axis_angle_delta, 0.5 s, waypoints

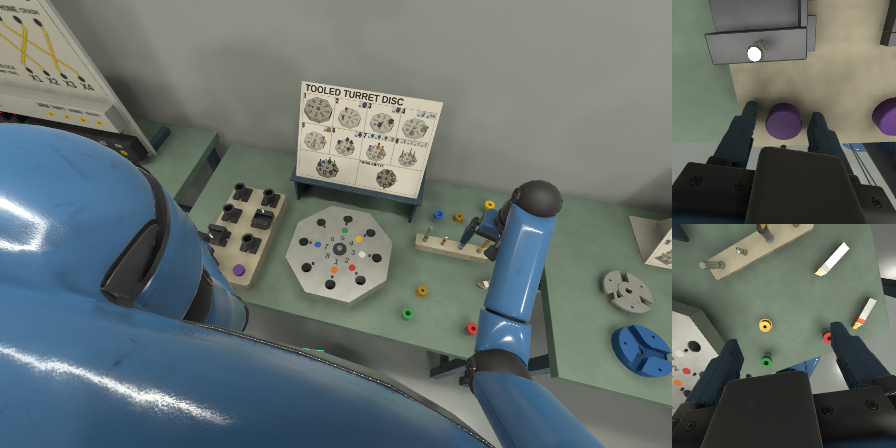R 574 -130 1076, 10 2 -99, 0 -100 -2, 94. L 248 588 865, 0 0 -100, 1 -100 0, 55. Base. Head 28 58. Camera 91 33 1742, 46 25 -85, 48 -88 0

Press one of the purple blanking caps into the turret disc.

right position: 0.0 0.0 0.0
left position: 0.0 0.0 0.0; gripper: 2.4
base: 0.0 0.0 0.0
